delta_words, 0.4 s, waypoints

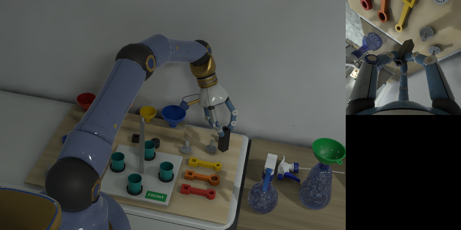R 204 1025 1236, 35 87 -34, 31 23 92, 18, tips 0 -20 146, 10 6 143, -17 11 145. Base. Camera 1140, 3 62 78, 100 -5 0

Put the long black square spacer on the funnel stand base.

R left 68 up 83 near 42 cw 16 close 16t500515493i492495494m513485491
